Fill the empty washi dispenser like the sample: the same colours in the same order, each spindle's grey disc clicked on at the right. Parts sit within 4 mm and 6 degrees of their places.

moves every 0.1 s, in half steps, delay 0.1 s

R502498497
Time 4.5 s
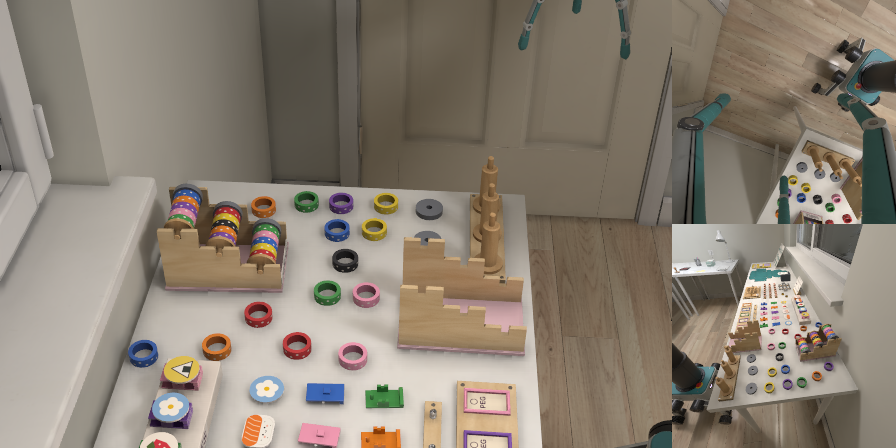C540 R600715632500600500478500402175t500404700i583548700m417548700e689626647

B502501505
B507502518
B514504535
R495498496 B521507551
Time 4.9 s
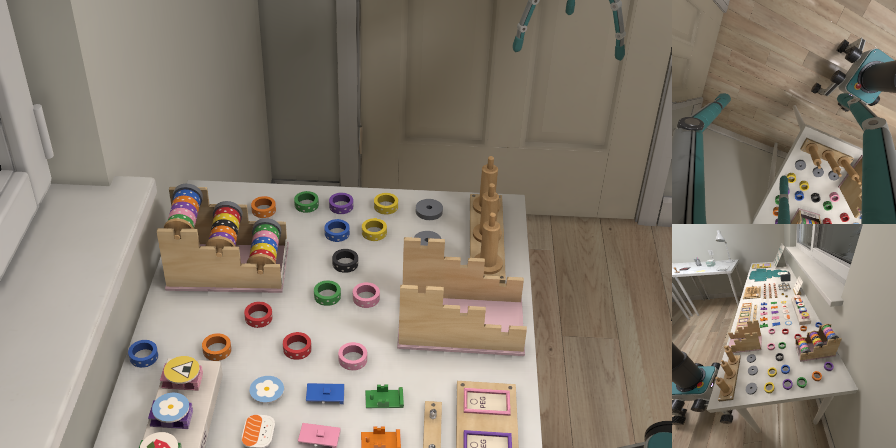C540 R595715630500600500481500402175t500404700i583548700m417548700e685626647

B526509562
R496496495 B529510569
B529510571
B528509567
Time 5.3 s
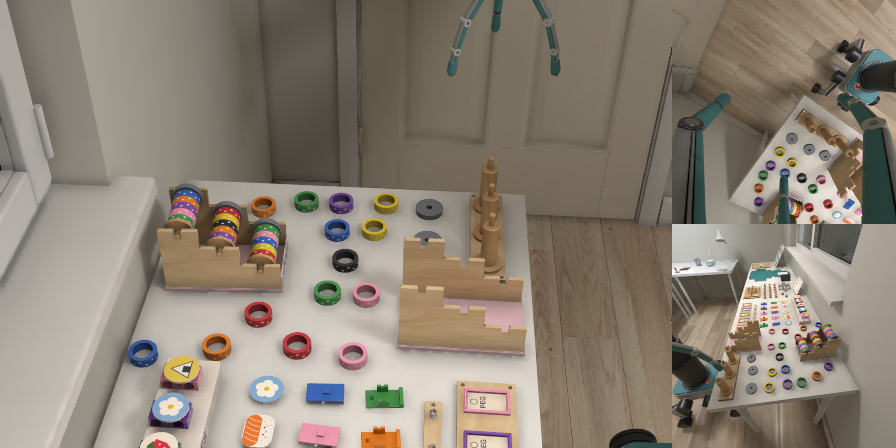C540 R561715614500600500499500400175t500404700i583548700m417548700e651627647

B524508558
B518505544
B510503528
hold
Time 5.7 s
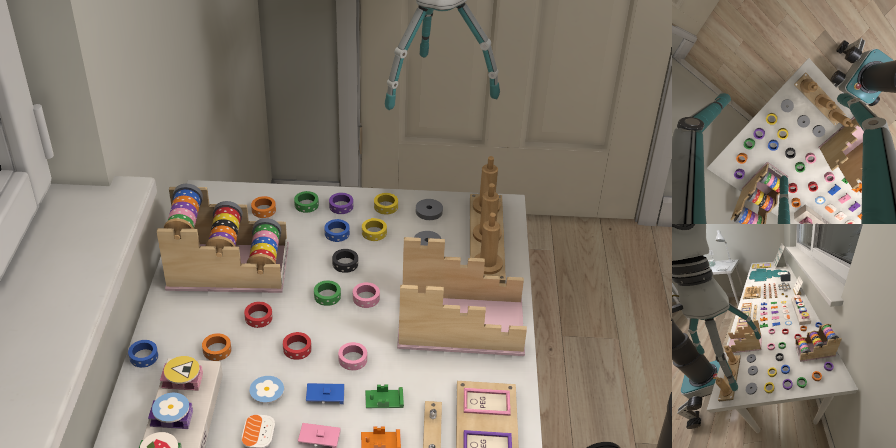C540 R536715595501600500514500401175t500404700i583548700m417548700e616627642

hold
hold
hold
hold
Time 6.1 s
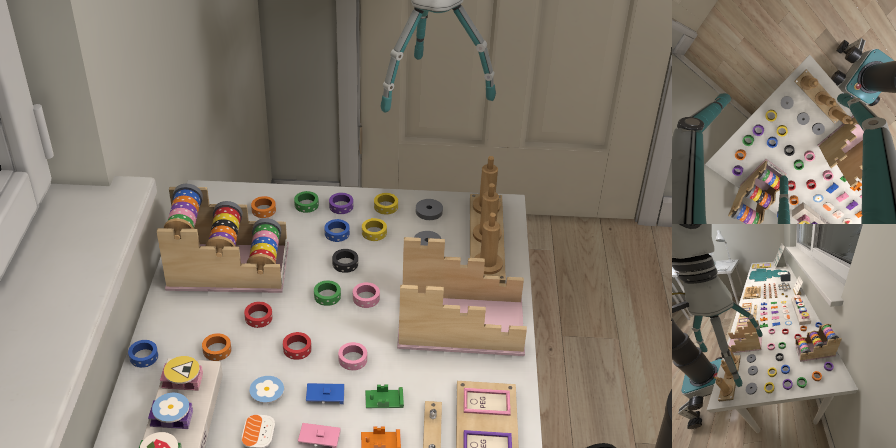C540 R535715595500600500515500401175t500404700i583548700m417548700e613626641

hold
hold
hold
R498498496499500502500
R490500490498502503500
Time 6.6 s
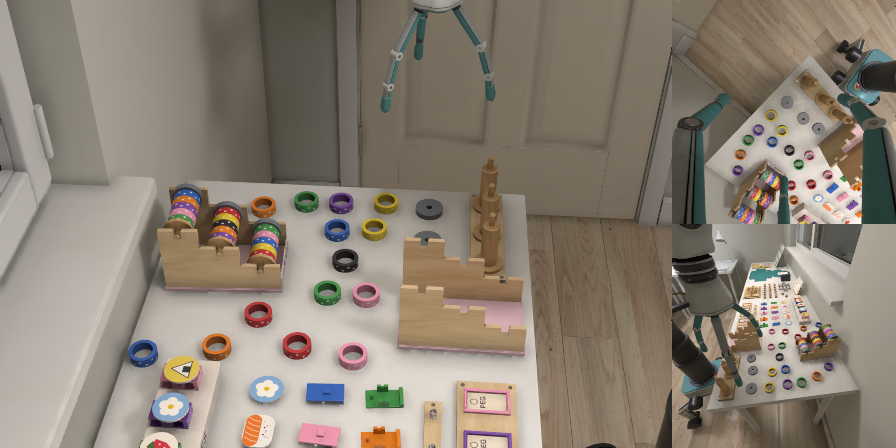C540 R535715594500600500515500401175t500404700i583548700m417548700e613626641

R482500481496502509500
R469500471493502512500
R458500463489504517500
R446500452484504521500
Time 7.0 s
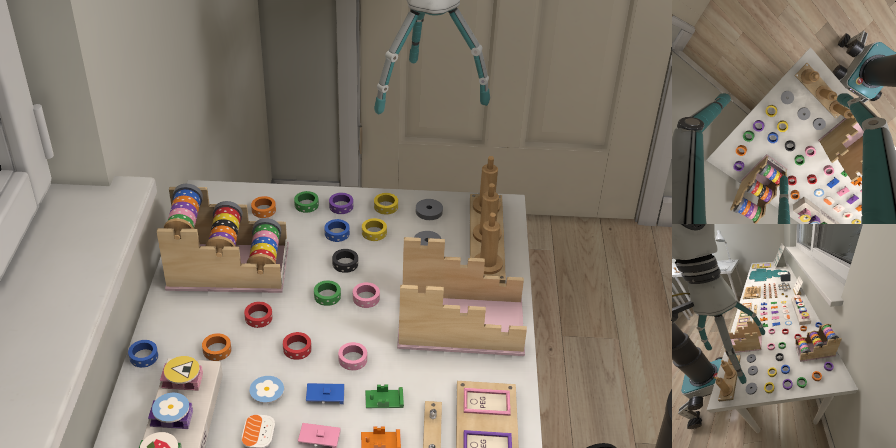C540 R532715592497600498514498401175t500404700i583548700m417548700e612627641

R437498441481506525500
R427494431478504529500
R418488420474506533500
R411480409470504535500
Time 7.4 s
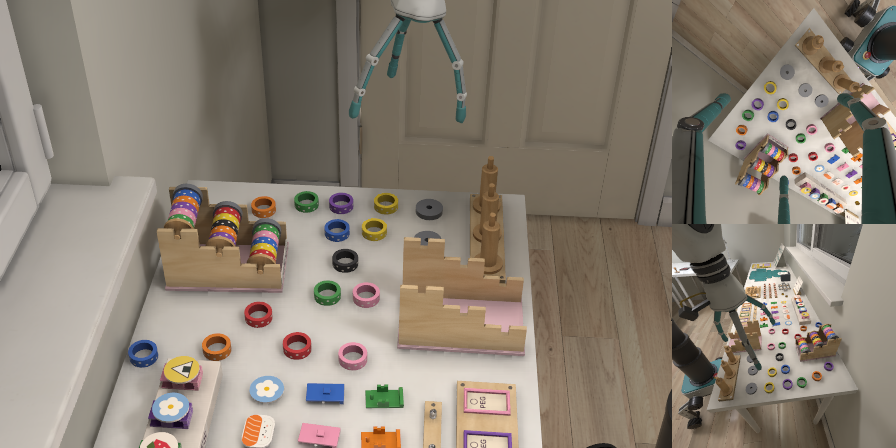C540 R521715583484598489512491401175t500404700i583548700m417548700e609629640

R408470397464504538500
R406460386460502540500
R408446374456500542500
R412434365451498541500e467520490
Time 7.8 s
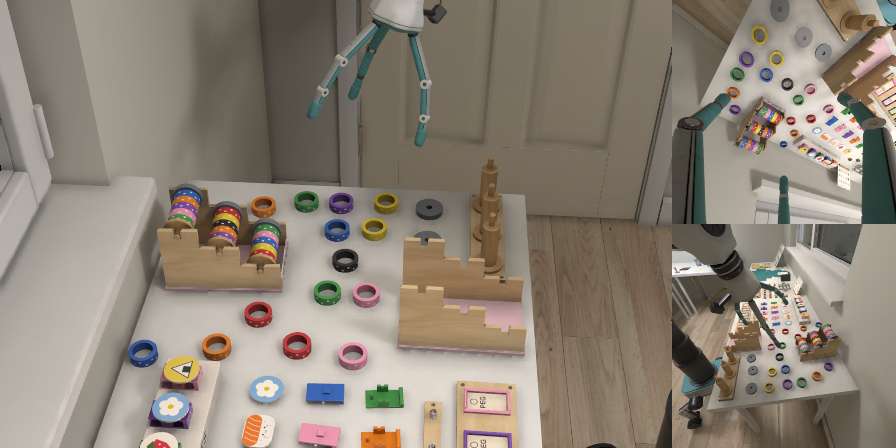C540 R505711567465589472513475404175t500404700i583548700m417548700e605633639

R418418357446496542500
R426404353443494542500
R437390351438490541500e464524485
R449380356436486541500e462530481
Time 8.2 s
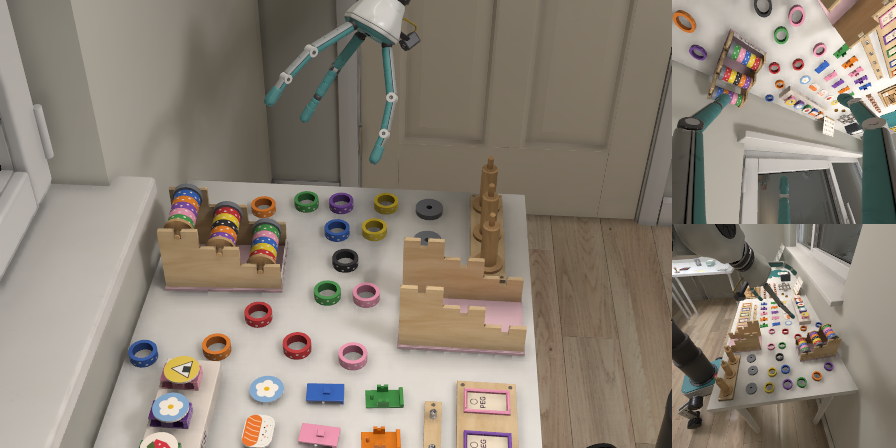C540 R489698543447568449523454414175t500404700i583548700m417548700e598637637

R459374363432484539500e457530477
R472376373435480536500e454534475
R486390386440474529500
R502416401450468522500e455538470
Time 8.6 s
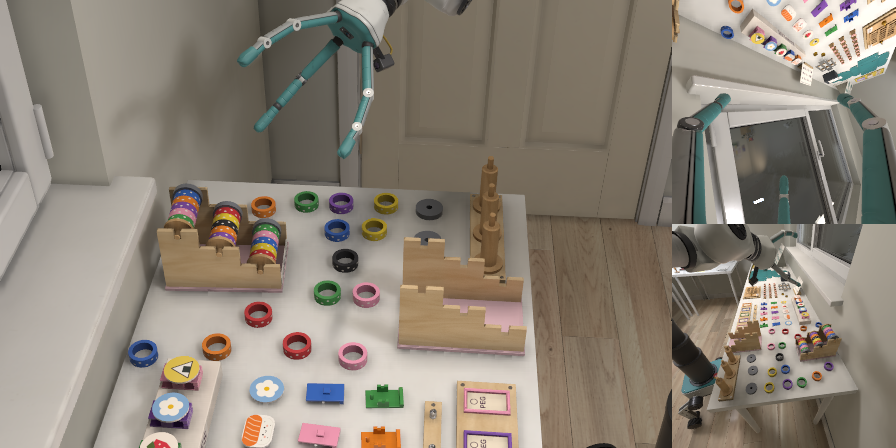C540 R480676519441533427541434437175t500404700i583548700m417548700e591643633

R516448417462464514500e457536470
R531478426474462508500e461540468
R546498430485458503500e463540466
R563516427494452501500e463536466
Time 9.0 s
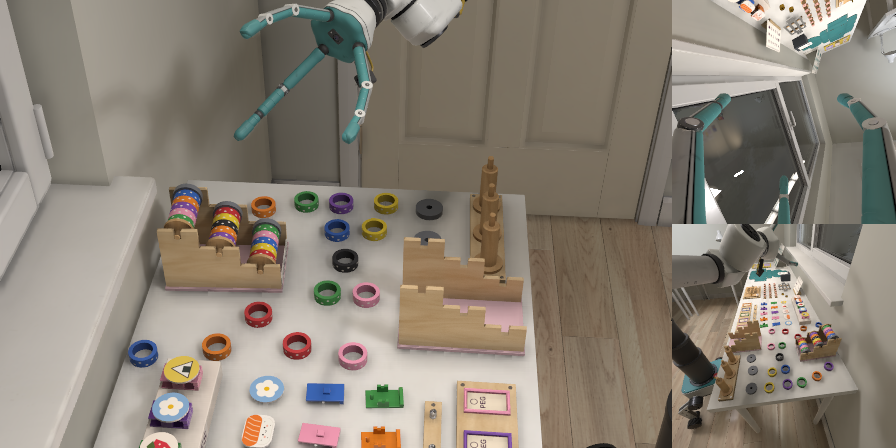C540 R481663504454508412557426463175t500404700i583548700m417548700e583649628

R577522425503446500500e460530464
R590526425513442500500e456524462
R599528430523440500500e453516459
R603534441533440503500e452510458
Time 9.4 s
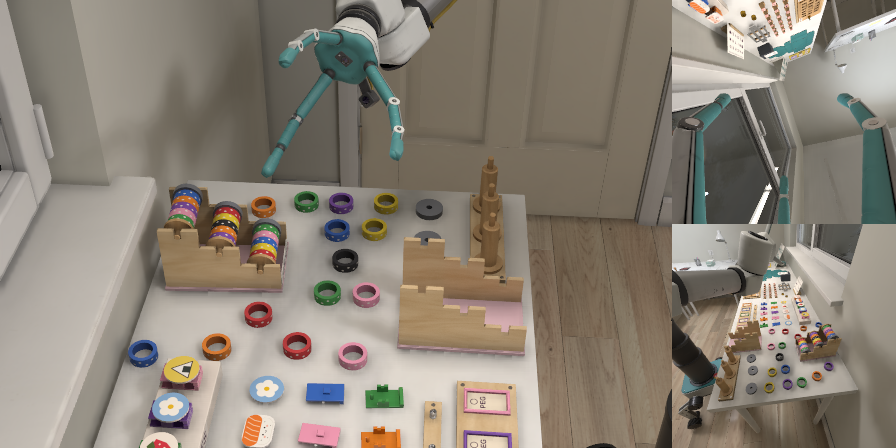C540 R494666491480507402564426481175t500404700i583548700m417548700e576654622

R600540455543442503500e448504456
R587548471552446504500e448498456
R568554489559454505500e447490454
R547560508566464505500e448484456
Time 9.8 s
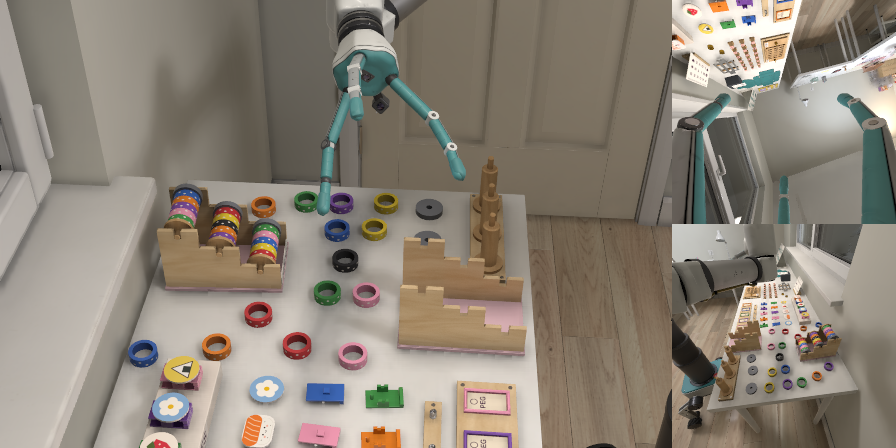C540 R512674483511527404570430488175t500404700i583548700m417548700e568655615

R523562525571474506500e450482454
R501560541575484507500e451476455
R482556554575494507500e456478456
R465548562574502509500e459474458
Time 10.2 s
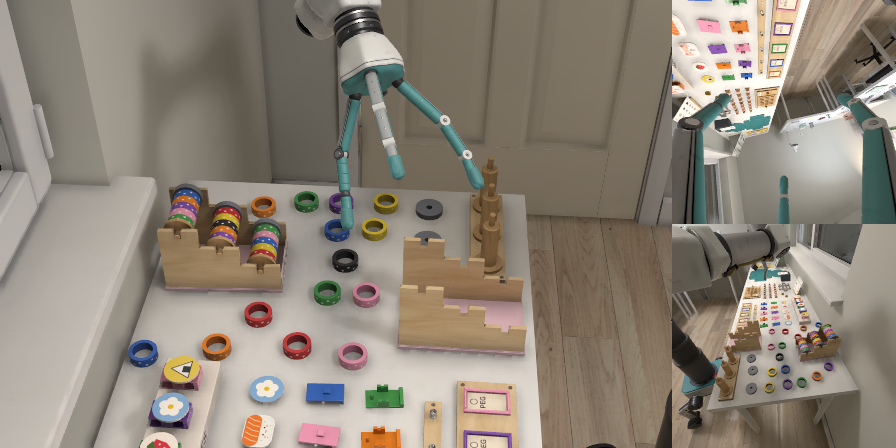C540 R518686487525560424575438476175t500404700i583548700m417548700e560653608

R455538569571510509500e462478458
R447526570568518509500e463474459
R443514572564524511500e468476463
R442502569559526512500e473474469
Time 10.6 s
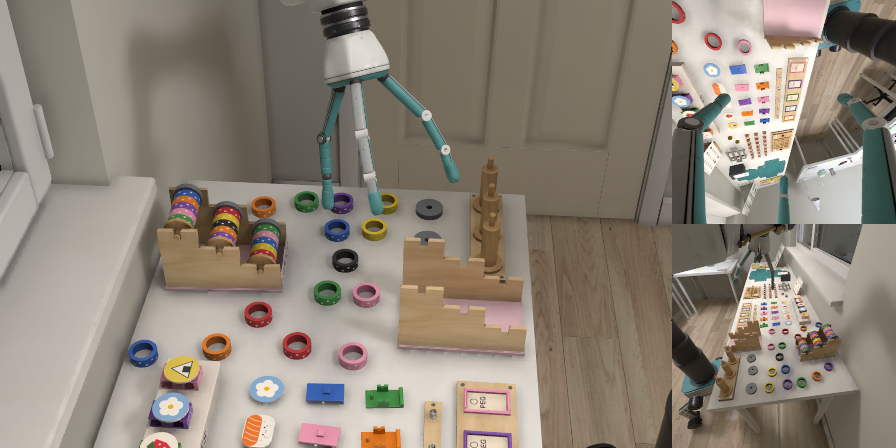C540 R511695500520586452576456452175t500404700i583548700m417548700e554649601

R445492566553528513500e478478473
R451486561546528512500e479480474
R456484554541526512500e483482477
R462480546534524511500e486484482
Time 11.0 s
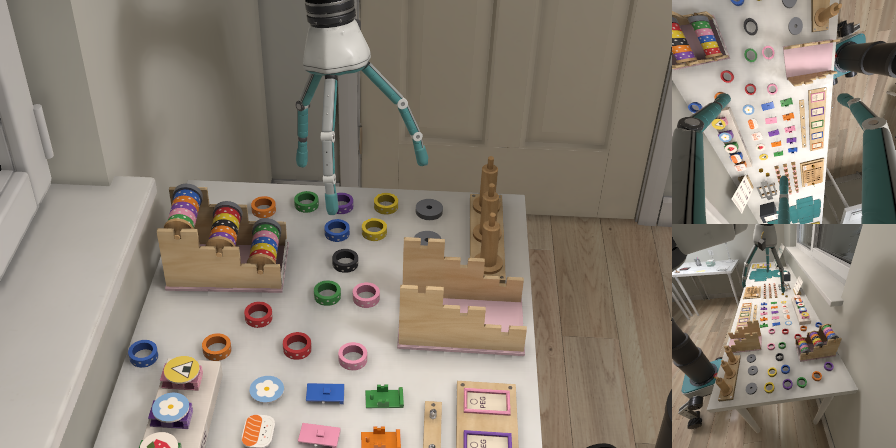C540 R501696513509597479569478431175t500404700i583548700m417548700e549645596

R468480539530522510500e488486483
R477482530524518508500e489490484
R483484522518514506500
R491490516
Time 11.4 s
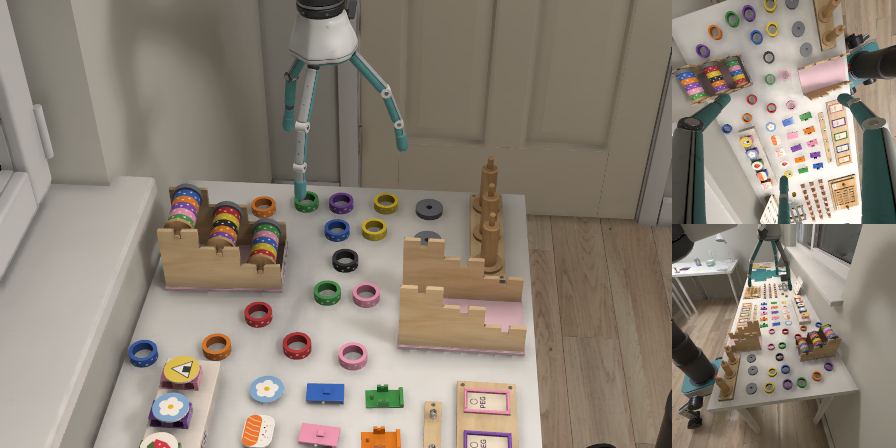C540 R495694521502600495560495420175t500404700i583548700m417548700e547643592

R497494508506506502500
R500496503
hold
hold
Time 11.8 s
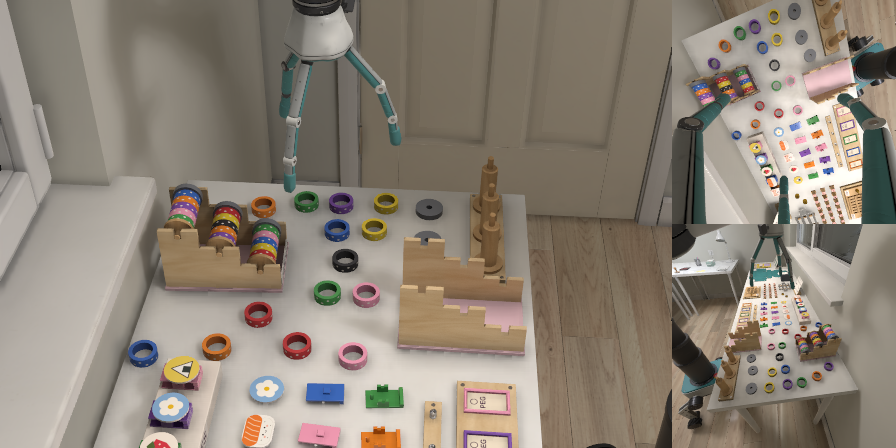C540 R493693524500600500556500417175t500404700i583548700m417548700e546642592

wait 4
R505496496
hold
R505496496
hold
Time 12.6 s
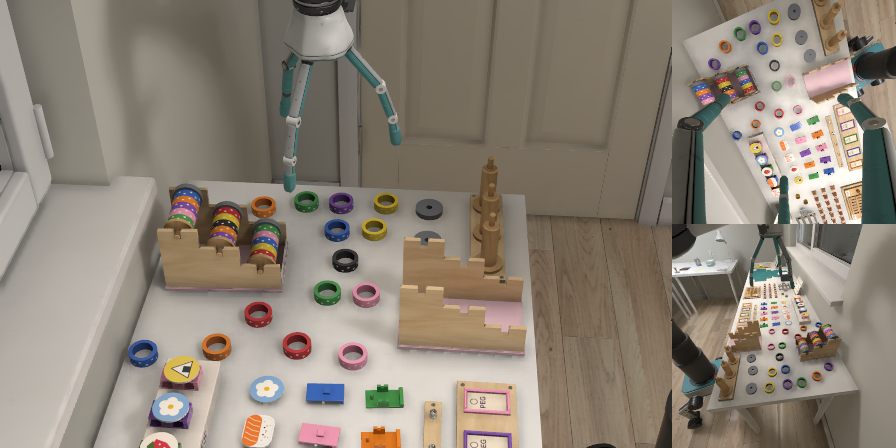C540 R493693524500600500556500417175t500404700i583548700m417548700e546642591

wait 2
R502508497e502514504
R502522497e500530503
R502542497e500550503
R501558498e502562504
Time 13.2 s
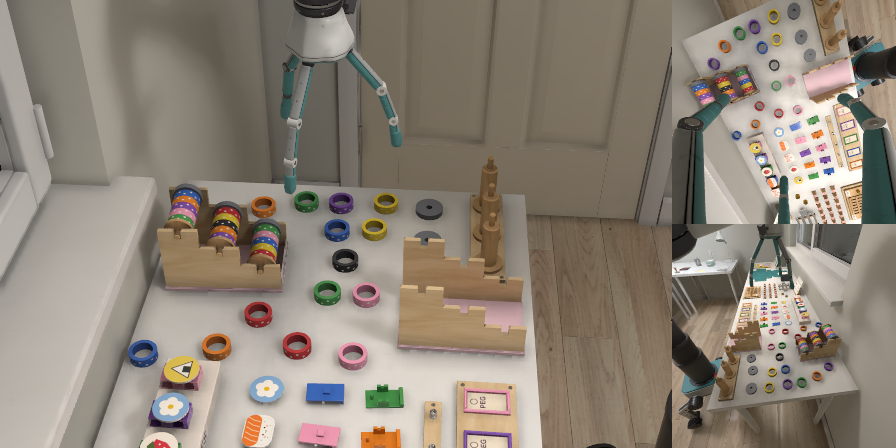C540 R493694524500600500556500417175t500404700i583548700m417548700e546643591

R503564500e502564504
R504558498e501560506
R504556498e499560504
R502554497e498558506
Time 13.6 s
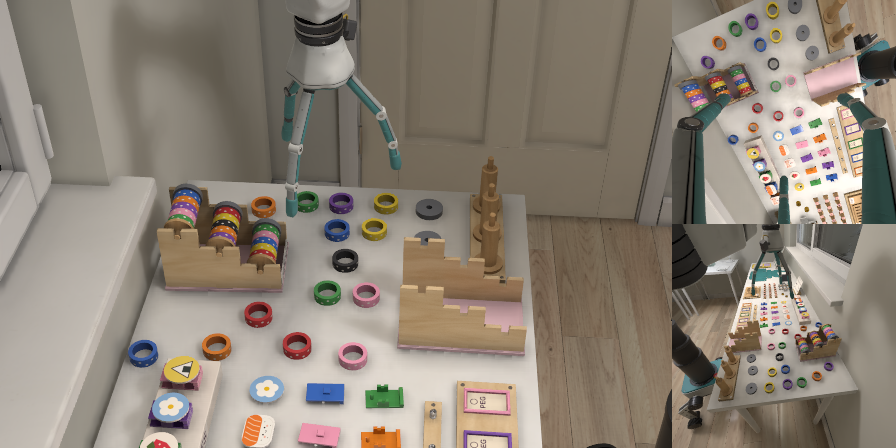C540 R493704524500600500556500417175t500404700i583548700m417548700e546653592

R501556498e496562505
R501554498e496562505
R503552500e496562505
R504550498e496560505
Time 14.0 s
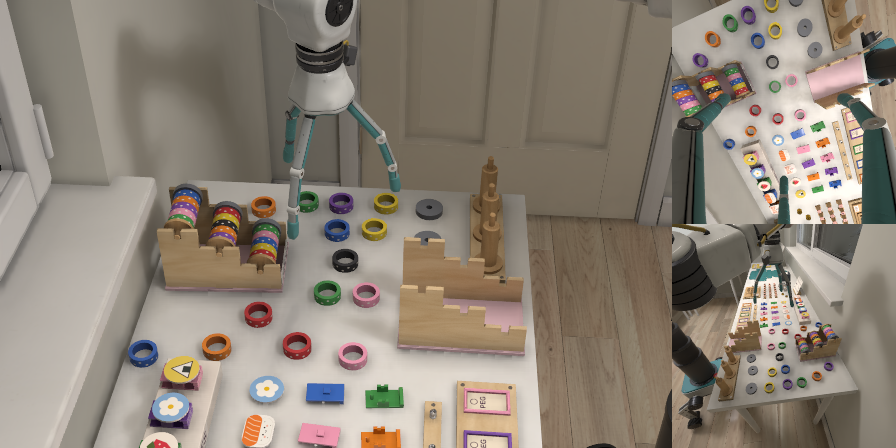C540 R493712524500600500556500417175t500404700i583548700m417548700e545663592

R504548498e495558506
R502536497e492556504
R501520498
hold
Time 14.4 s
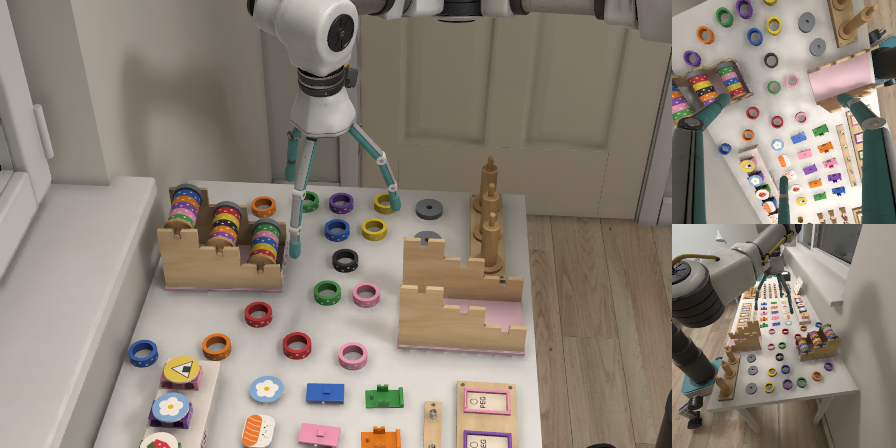C540 R493722524500600500556500417175t500404700i583548700m417548700e544672592

hold
hold
R504500498
hold
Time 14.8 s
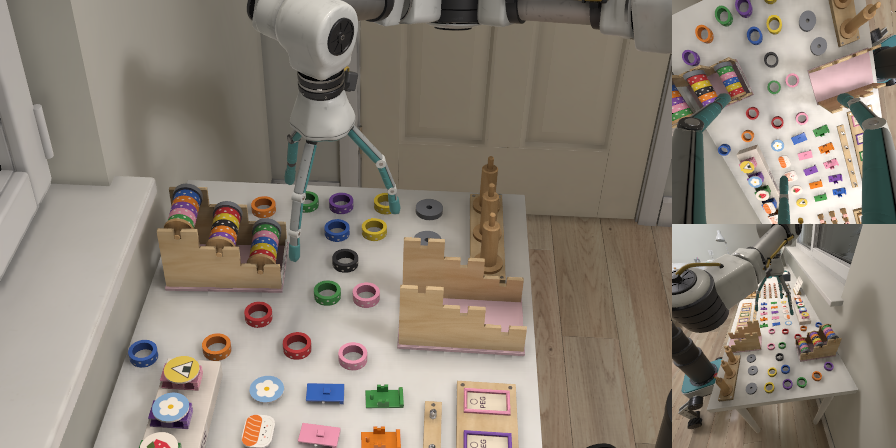C540 R493722524500600500556500417175t500404700i583548700m417548700e544674592

hold
R501502498500498500500t500504500i496498500m504498500
R498506499t500510500i491495500m509495500e502494507
R494510498500496500500t500512500i490494500m510494500e502490507
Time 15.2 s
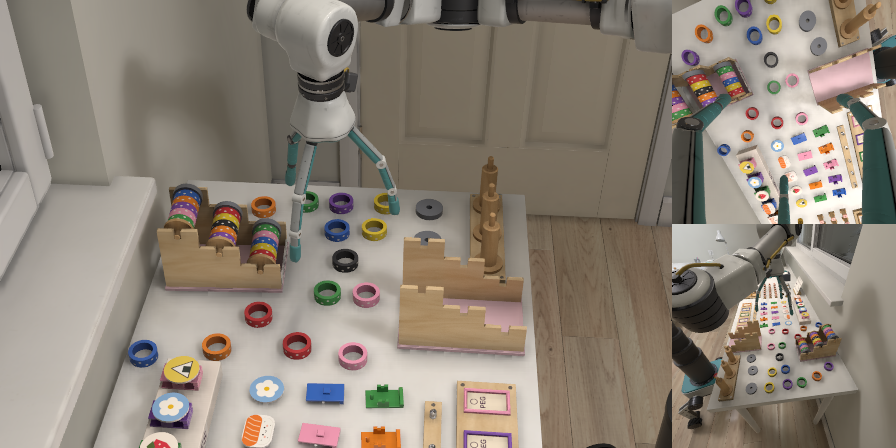C540 R493723524500600500556500417175t500405700i582548700m418548700e544674592

R493510500t500511500i490494500m510494500e501488506
R493510500499496502500t500511500i490494500m510494500e500494503
R493510500t500511500i490495500m510495500e502498504
R493510500500496500500t500511500i490495500m510495500
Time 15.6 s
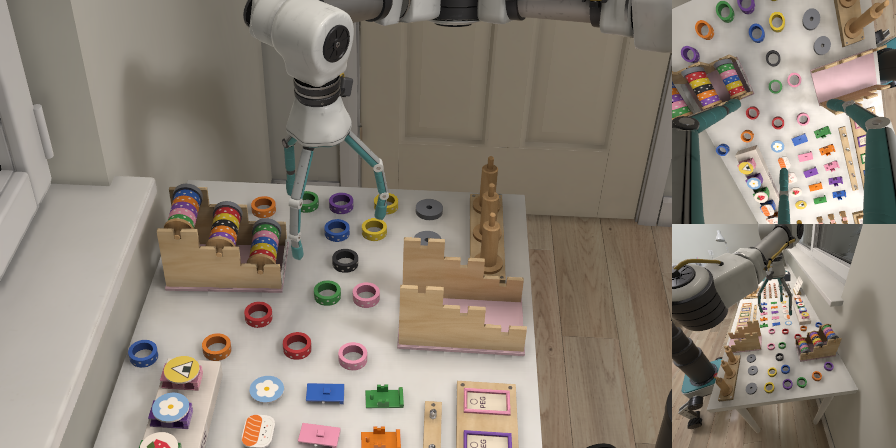C540 R492725524500600500558500418142t500422700i567539700m433539700e544673593

R490516500500496500500t500511500i490494500m510494500
R473542502500488500500t500511500i491494500m509494500
R452574504500480500500t500511500i490494500m510494500
R434598507500474500500t500511500i490494500m510494500
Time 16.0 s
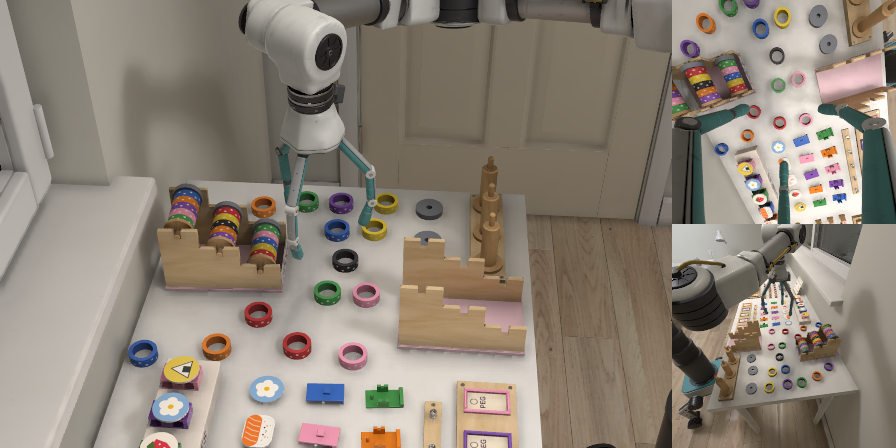C540 R489729524500600500561499421114t500437700i555532700m445532700e543673592

R427610507502472501500t500511500i490494500m510494500
R425612506500470503500t500511500i490494500m510494500
R427612507500470503500t500512500i490494500m510494500
R428612508500470503500t500511500i490495500m510495500
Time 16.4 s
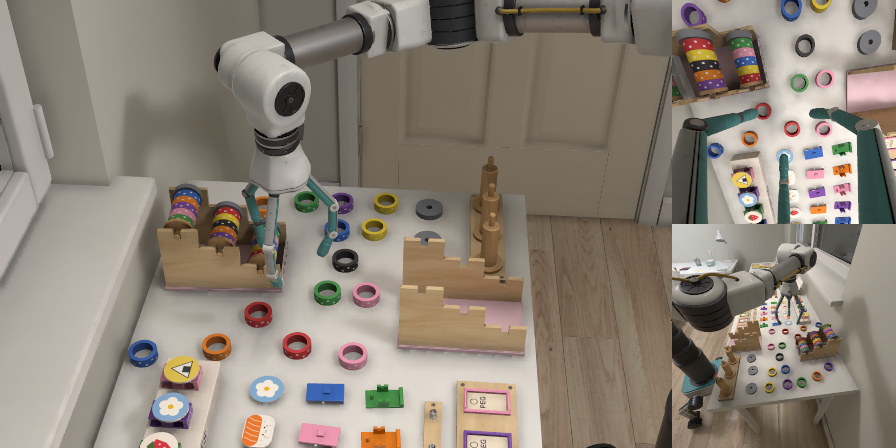C540 R477747525501600500573499432085t500451700i542524700m458524700e542678587

R431610508500472503500t500511498i486492498m514492498
R448600506500476503500t500501500i499499500m501499500
R465586503500480503500t500506499i493496499m507496499
R484564501500486503500t500499501i504502501m497502501
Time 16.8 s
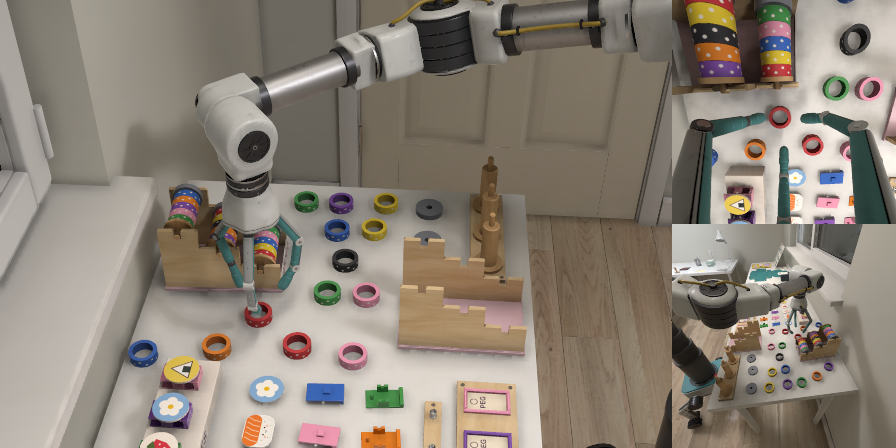C540 R466765527501600500583499444063t500461699i532518699m468518699e539684578

R496544499
R500524500
Ri501501500m498501500
hold
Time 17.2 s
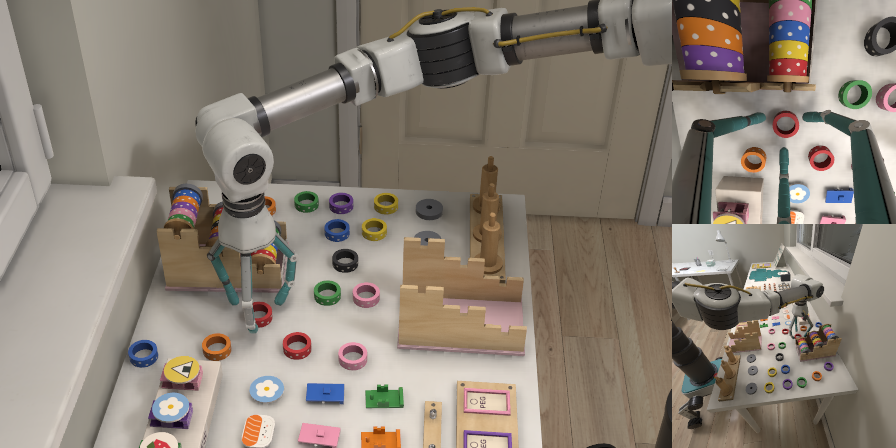C540 R464772527500600500585500448065t500461700i534520700m467519700e539687575

hold
hold
R507510500t500506500i495497500m505497500
R509520502t500511500i490494500m510494500
R509522502t500512500i490494500m510494500
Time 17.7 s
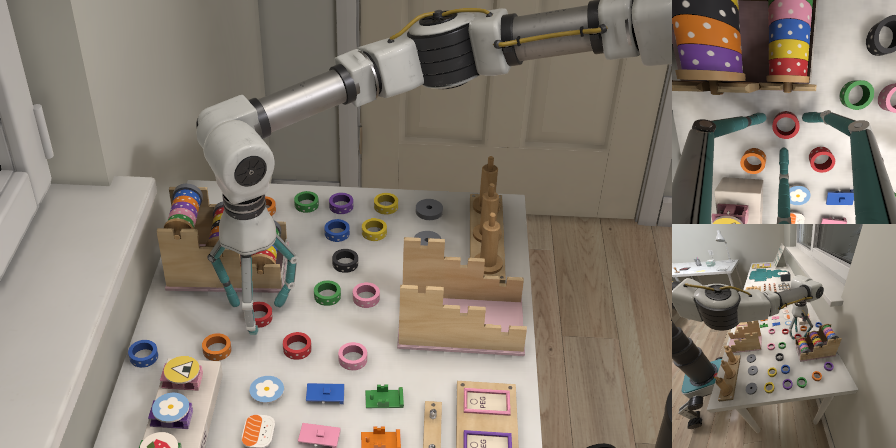C540 R465773527500600500585500448060t500464700i532518700m468518700e539688575

R504514501t500512500i489494500m511494500
R503504500t500504499i496497499m504498499
R503504500500500500500t500510497i486492496m513492496
R503502500t500517494i477487492m523487492
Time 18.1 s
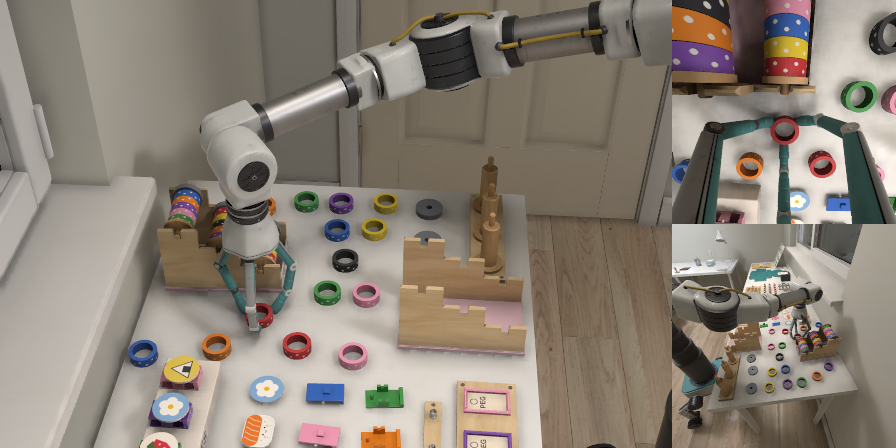C540 R465776527500600500585500448040t500475699i523513699m476513699e540689575

R503496500t500520494i474485491m526485491
R503478500t500519494
R504454501
R512418507500506500500
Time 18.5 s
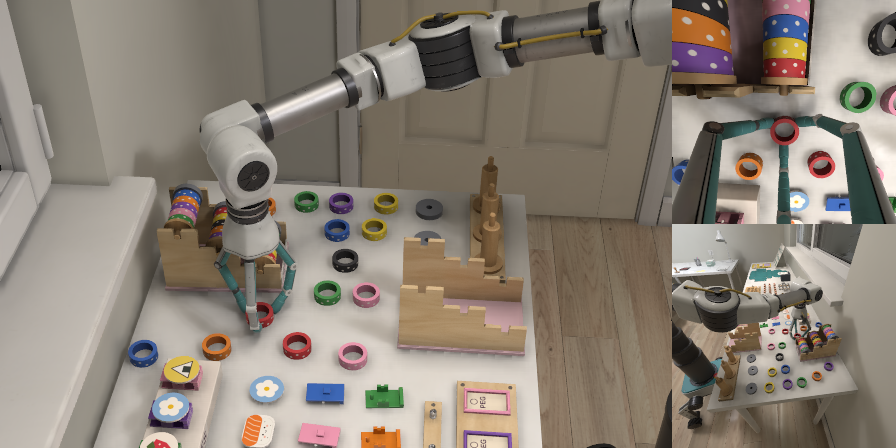C540 R465775528500600500585500448036t500477698i522513699m478513699e540689575

R528396516500510500500
R559402535500514500500
R586422553500516500500
R607446567500518500500
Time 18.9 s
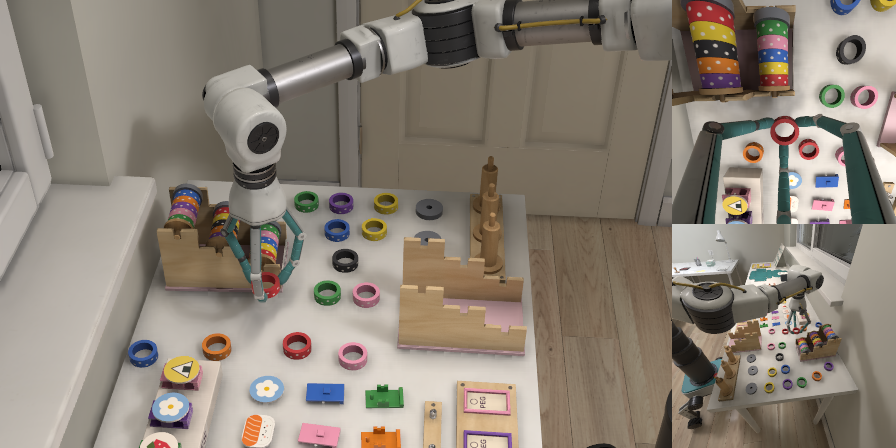C540 R470760531500600500582500443036t500477698i522513699m478513699e541684583

R617460574500518497500
R620464574500518497500
R621466572500518497500
R621468572500518497500
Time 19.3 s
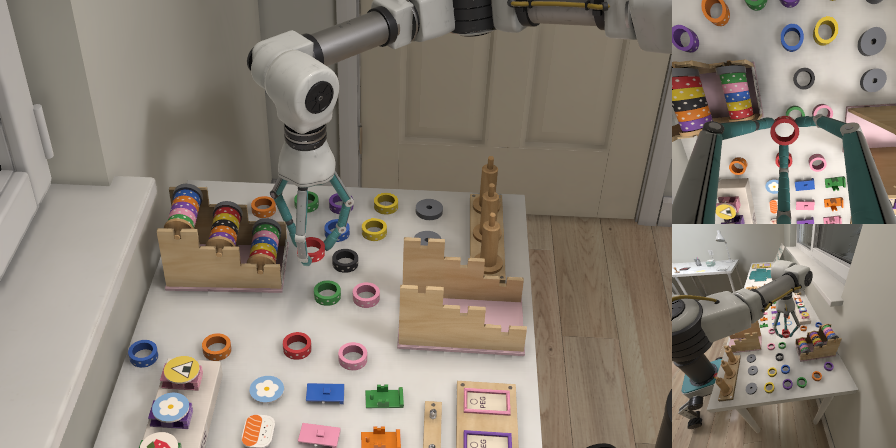C540 R488754543499600500576500435036t500477698i522513699m478513699e552682602

R621468572500518497500
R620468574500516497500
R618466573501516498500
R620466574501518498500
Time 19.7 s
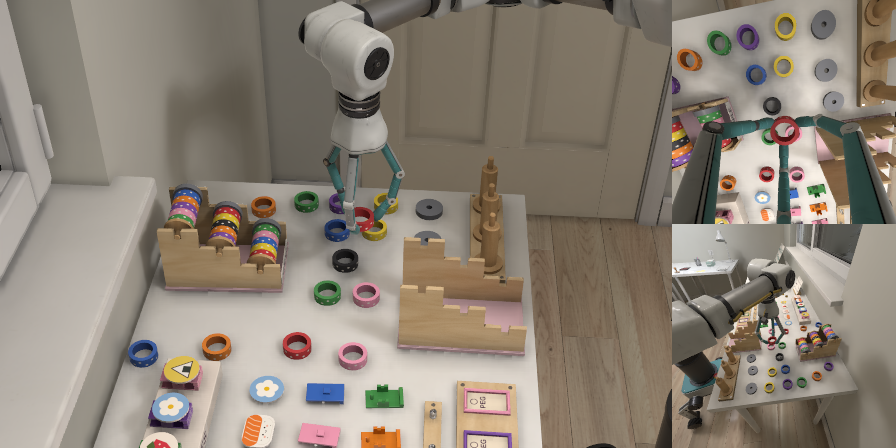C540 R508749555499600500569500428036t500477698i522513699m478513699e567678619

R620466574501518498500t500518495i476484491m526486491
R620468574500518497500
R618468573500518497500
R618468573500518497500
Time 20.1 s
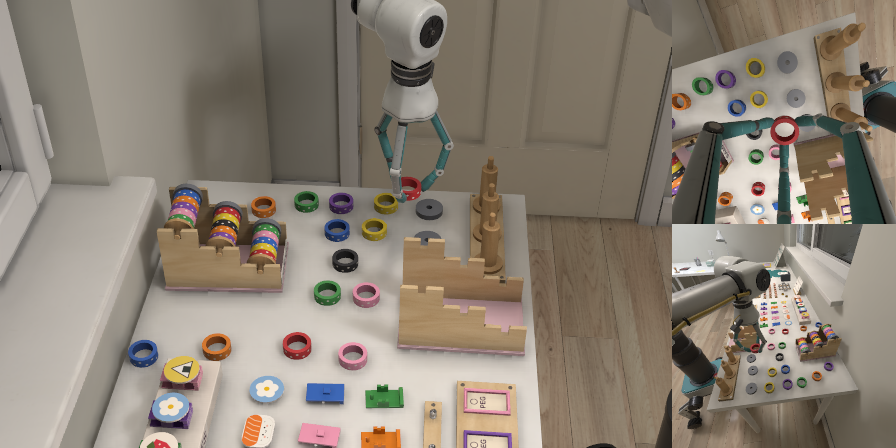C540 R527744567499600500562500421036t500477698i522512699m478513699e584670631

R618466573500518500500
R618466573500516500500i475486491m525486491
R618470573500518500500e656414523
R613488569500518497500
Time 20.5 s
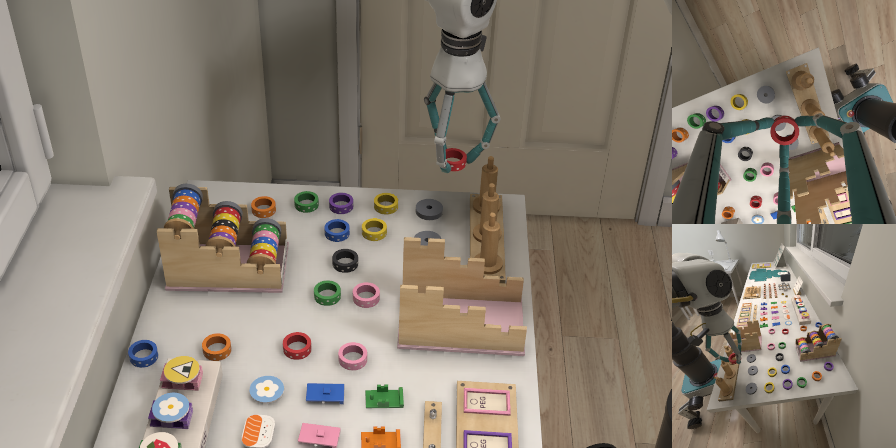C540 R546739579499600500554500416036t500477698i522512699m478513699e607658640

R604510562500520497500
R573540543
R541558522
R514558505
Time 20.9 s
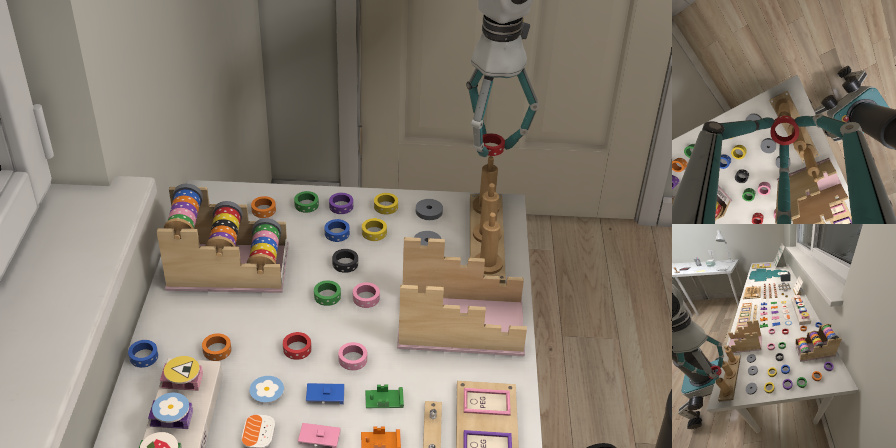C540 R561741589500600500545500411036t500477698i522513699m478513699e629646641

R503546500500502500500
R501526498
hold
hold
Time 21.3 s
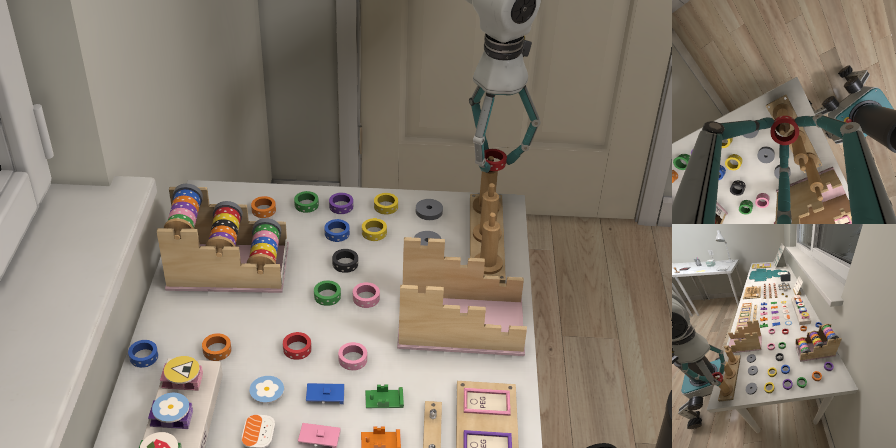C540 R562749589500600500544500410036t500477698i522513699m478513699e628646641

hold
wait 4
R500498497
hold
hold
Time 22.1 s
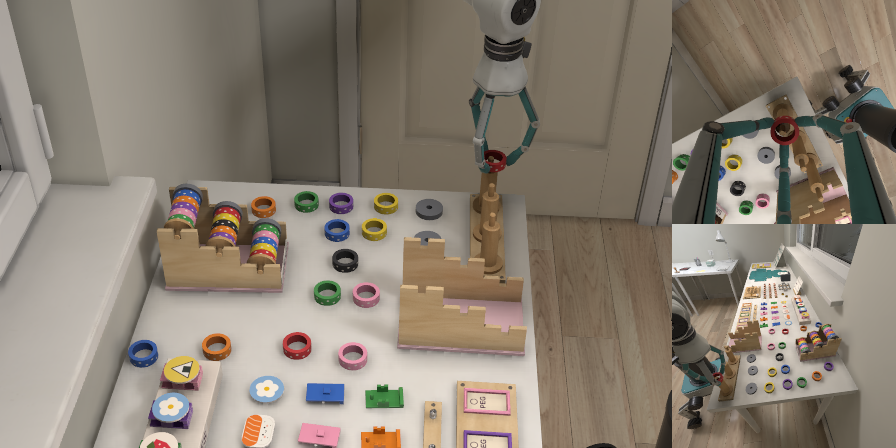C540 R562749589500600500544500410036t500477698i522513699m478513699e628646641

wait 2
R500508500
R496522502
R496548502
R497572500
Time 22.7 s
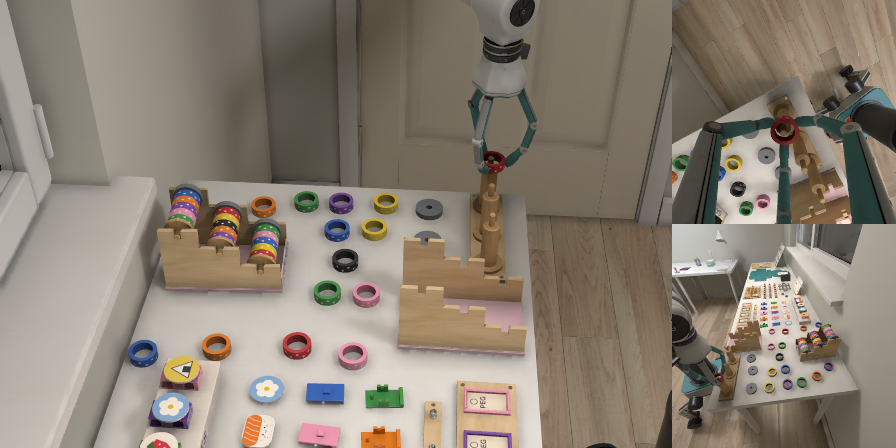C540 R561750590500600500544500410036t500477698i522513699m478513699e627647641

R501586498
R501586498t500517495i474486490m525485490
R501568498
R502548497
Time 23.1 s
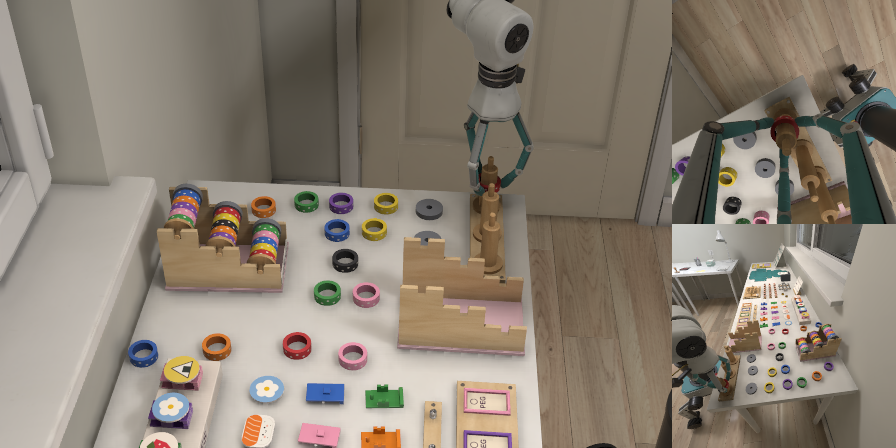C540 R561763590500600500544499410036t500477698i522513699m478513699e621650641

hold
R504510498
hold
hold
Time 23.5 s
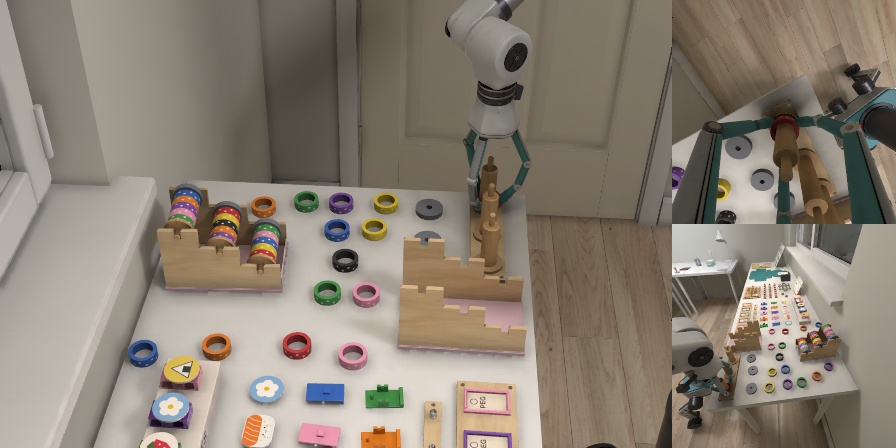C540 R561769590500600500544500410036t500477698i521513699m478512699e618652641

hold
R501500498t500513497i481488494m520489494
R501504498t500504499i493496498m507496498
Rt500499500i501500500m499500500
Rt500499500i501501500m499501500
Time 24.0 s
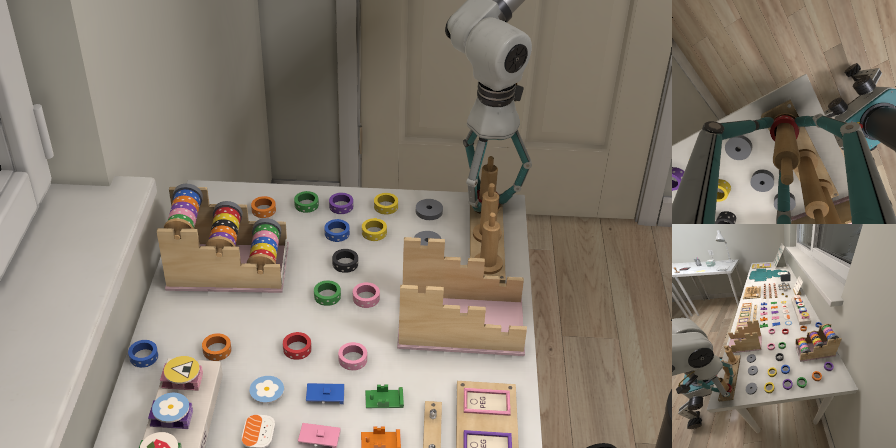C540 R561770590500600500544500410038t500476699i522513699m477513699e618652641

R502498497t500499500i501501500m499501500
R502492497t500498500i501501500m498501500
R502476497t500494500i505503500m495503500
R501454498t500488500i510506500m490506500
R501420498m492505500e538478499
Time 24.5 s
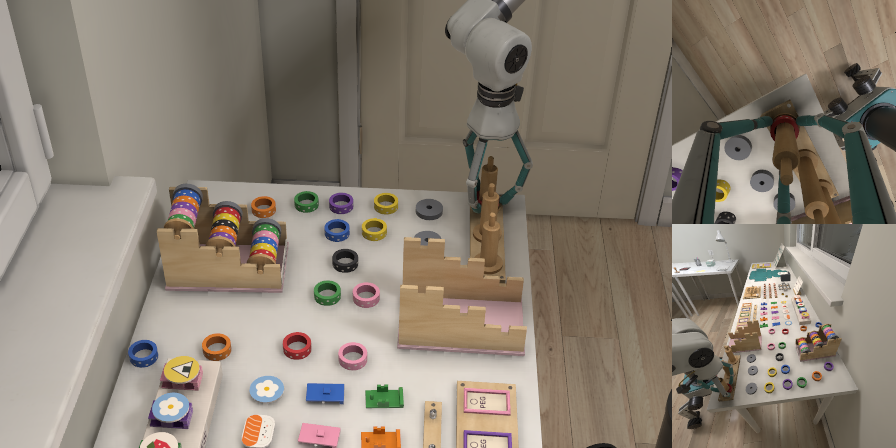C540 R561769590500600500544500410045t500472699i525515699m474515699e618652641

R502392497t500493500e551472499
R500372497500504500500t500497501e558472499
R497366498500510500500
R477384500500522500500
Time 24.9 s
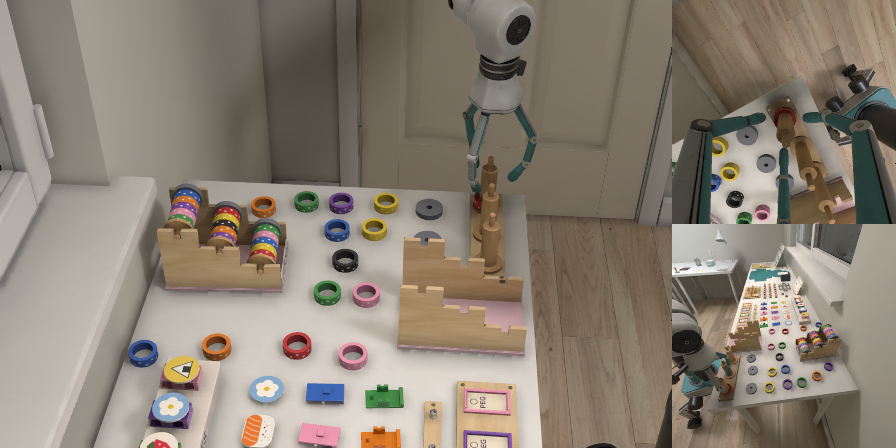C540 R561755590500600500544500410065t500461699i533520699m466519699e625648641

R455414503500532500500
R424464507501540498500
R402508510501540498500
R390546512500536500500
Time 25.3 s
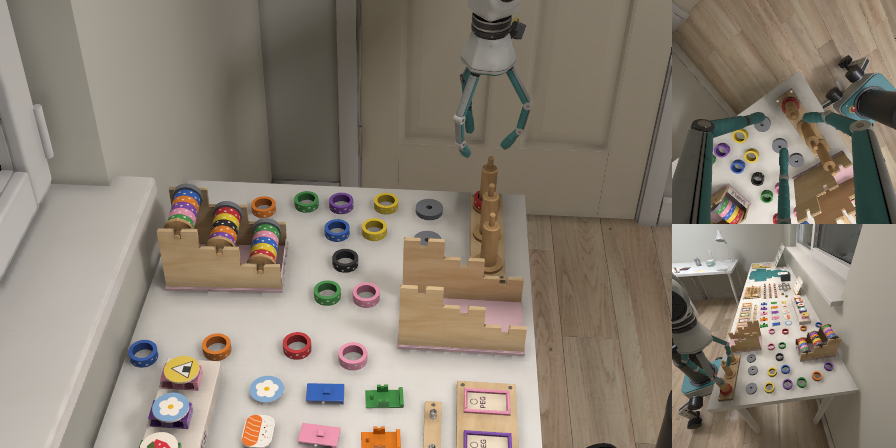C540 R555739591500600500530500405066t500460700i534520699m466519699e625648641

R390568512500530500500
R393578511502528501500
R397582512502528501500
R399584511502528501500
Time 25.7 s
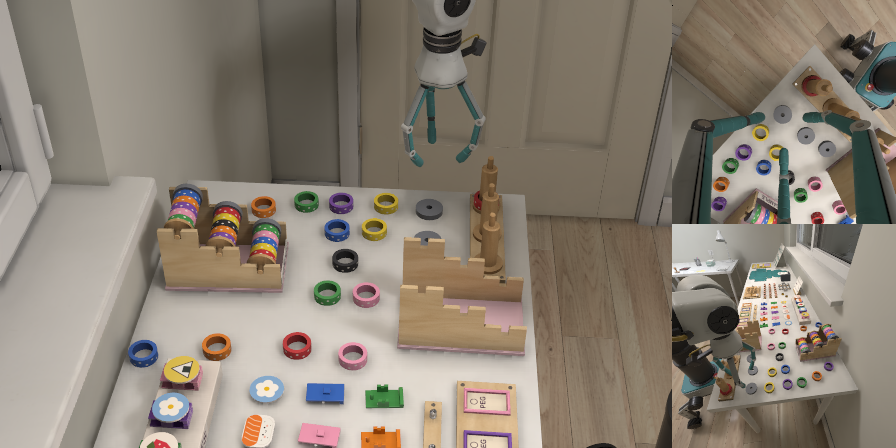C540 R537748593501600500512499401066t500460700i534520699m466519699e609657640

R406584511500526503500
R426582509500524503500
R451574505500520503500
R476558502502514501500
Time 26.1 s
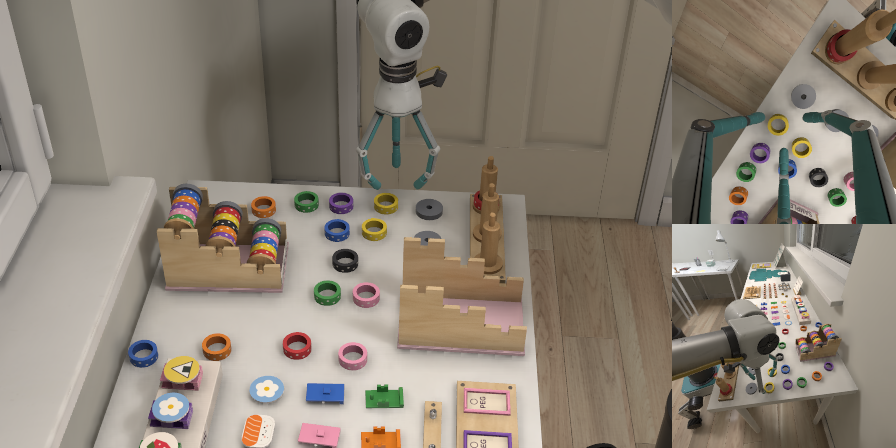C540 R522761595501600500498500400066t500460700i534520699m466519699e596667637

R491542498
R498522499
hold
hold
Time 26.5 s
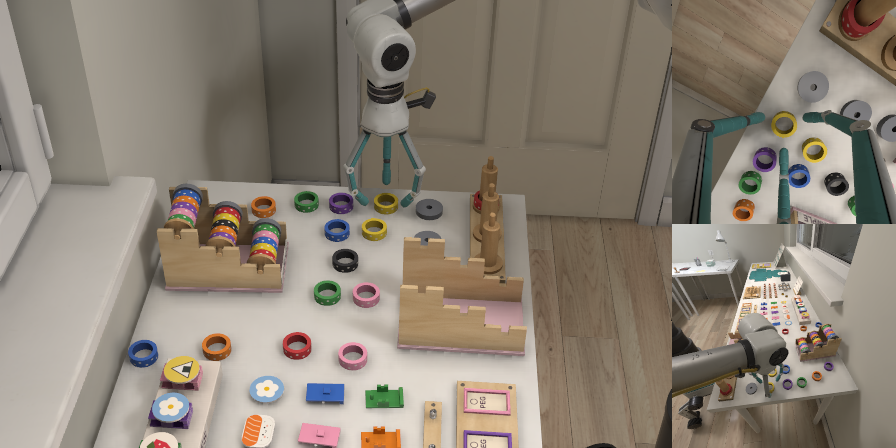C540 R517771595501600500490500400066t500460700i534520699m466519699e592671635

hold
hold
hold
R504510498500500503500t500503500i498499501m502499501
R507522498t500509500i494496501m507496501
